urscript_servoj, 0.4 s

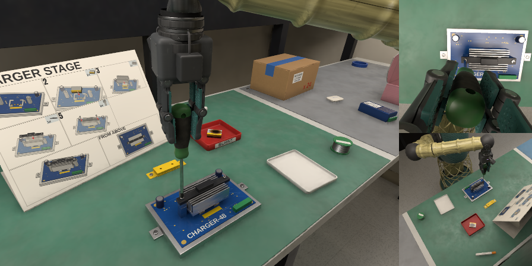R joints 123 22 86 88 -59 -98 -111, 700 43 232, 0 1 -100, -3 -100 -1, 31. Torso joints 470. Base. Camera 341 163 440, 79 -34 -51, -38 -92 3
servoj([2.1486, 0.3803, 1.4925, 1.5285, -1.0374, -1.7171, -1.9372])
rq_move(185)
set_torso([0.470])
set_base([0.000, 0.000, 0.0000])

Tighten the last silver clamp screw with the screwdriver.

servoj([2.2497, 0.3744, 1.3426, 1.5411, -0.9472, -1.6282, -1.1156])
rq_move(204)
set_base([0.000, 0.000, -0.0002])
